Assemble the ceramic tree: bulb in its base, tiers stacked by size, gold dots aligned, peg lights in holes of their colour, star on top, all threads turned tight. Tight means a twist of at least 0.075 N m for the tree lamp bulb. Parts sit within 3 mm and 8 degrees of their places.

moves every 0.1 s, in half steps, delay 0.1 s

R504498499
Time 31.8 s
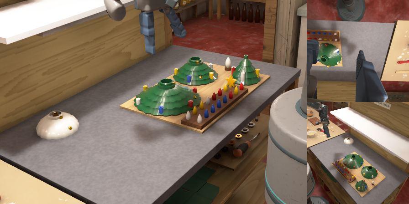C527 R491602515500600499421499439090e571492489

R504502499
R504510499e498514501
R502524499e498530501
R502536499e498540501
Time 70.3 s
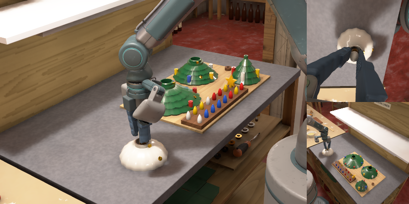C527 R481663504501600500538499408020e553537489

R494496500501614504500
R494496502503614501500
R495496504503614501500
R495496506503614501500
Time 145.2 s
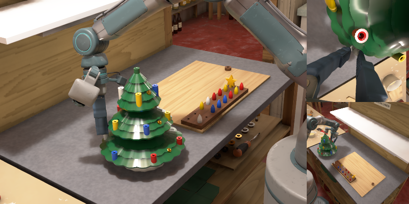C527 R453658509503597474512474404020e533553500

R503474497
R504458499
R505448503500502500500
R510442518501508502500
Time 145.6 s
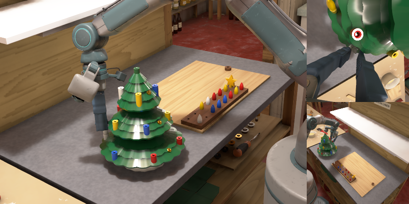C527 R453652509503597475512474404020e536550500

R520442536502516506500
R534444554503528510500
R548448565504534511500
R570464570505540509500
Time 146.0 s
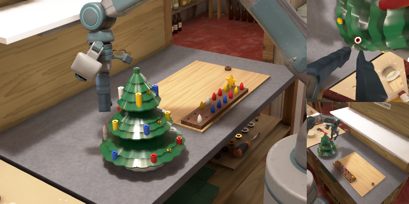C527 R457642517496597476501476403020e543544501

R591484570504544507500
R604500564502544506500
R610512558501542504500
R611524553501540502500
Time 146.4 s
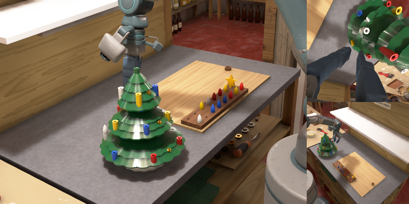C527 R475638532483597481472477407020e562535501

R609528554501542502500
R609532554503544501500
R609536552503544501500
R608538550503544503500
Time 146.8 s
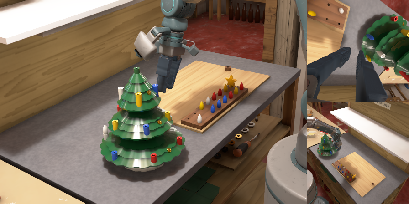C527 R502645545475596489441475423020e578529500

R609540552503544501500
R606542551504544501500
R602542550504542501500
R592538545504538501500
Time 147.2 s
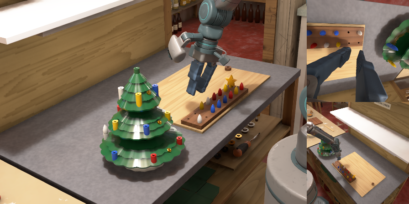C527 R525654557470595499420474446020e586528501

R579534538504532499500
R556528526502524499500
R537520518502516499500
R519512509
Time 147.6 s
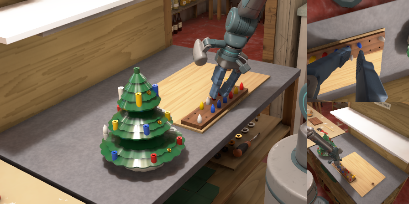C527 R540661564469595507410473465020e588528504

R507504502501502497500
hold
R499498498
hold
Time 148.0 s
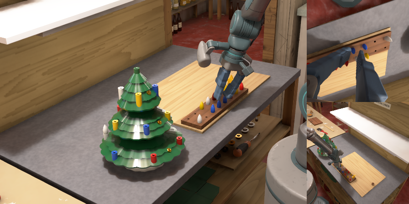C527 R542663565470595508409474467020e588528505

hold
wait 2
R499498496
hold
hold
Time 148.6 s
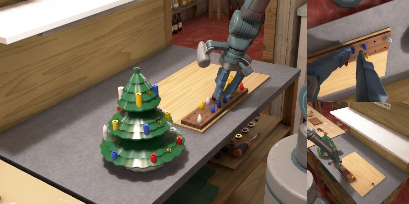C527 R541663565470595508409475467020e588528504

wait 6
R499506498
R500514500
R498524501
R500528500
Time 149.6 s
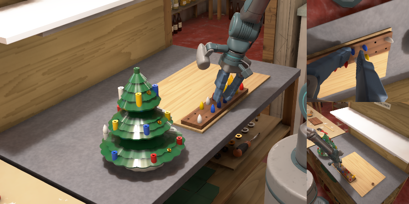C527 R541666565470595508409475467020e586529507

R501526497
R504520499
R504512499
R504504499500500500488
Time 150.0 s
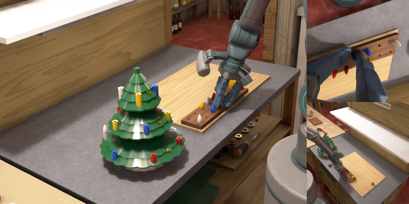C527 R541671565470595508409475467020e584531512

hold
hold
hold
R501496497
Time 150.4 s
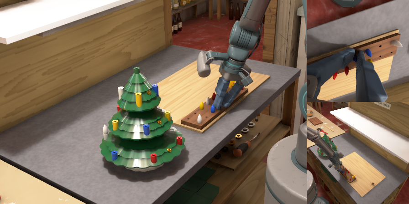C527 R541671565470595508409474467011e584531512

R501486497500500500497
R499476498
R496464493502502499500
R490452482502504499500
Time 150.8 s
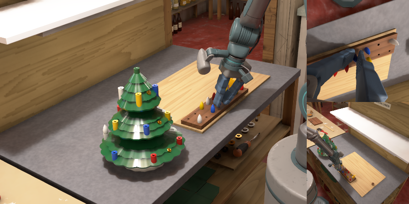C527 R541667565471595508409475467010e586529507

R477440461500510500500
R466432444498516501500
R455428430500520500500
R450428419500522500500
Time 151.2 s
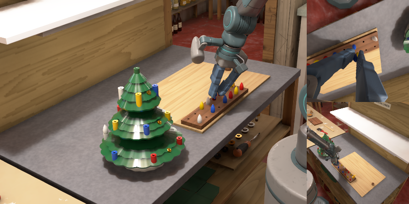C527 R535655556472595511406475476010e590526495

R448430416498522501500
R448432416498522501500
R446432414498522501500
R445432412498522501500
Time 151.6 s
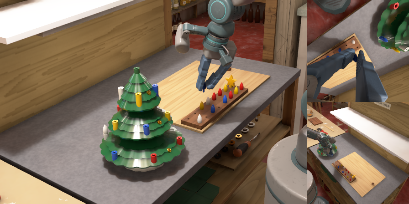C527 R524640538475596516403476492010e600524479

R447434412498522501500
R445438412498524501500
R441440412497524503500
R435444413497524503500
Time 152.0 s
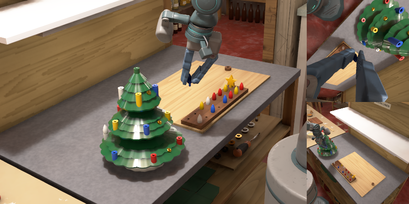C527 R510624516479595521404476512010e607525477

R426450418498524501500
R415458422498524501500
R404468429498522501500
R399476437498522501500
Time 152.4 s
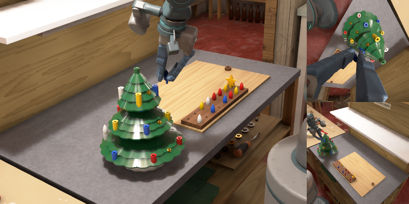C527 R492615500483595525407476529010e594524480

R399492446499522503500
R403510453499520503500
R418538461499516503500
R434568468501514502500
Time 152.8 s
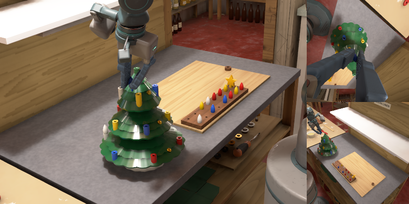C527 R473615490486595527412476542010e576527478

R451594478501510504500
R468608485499506503500
R484606490
R494594495499500503500
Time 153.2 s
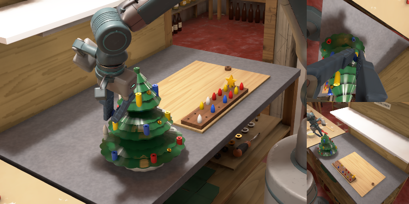C527 R463636486488595528416475548010e558533476

R499570498
R502548499
R504524499
R504508499
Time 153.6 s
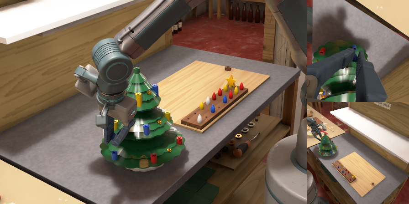C527 R462651486487595528416474548010e550537475

R502500499500500500500
hold
hold
hold
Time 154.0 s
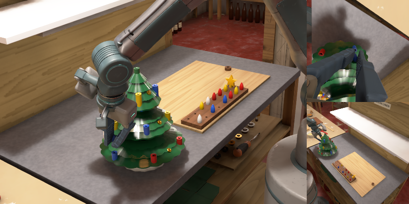C527 R462651486487595528416475548010e550538475

hold
hold
R504496501
R507496502
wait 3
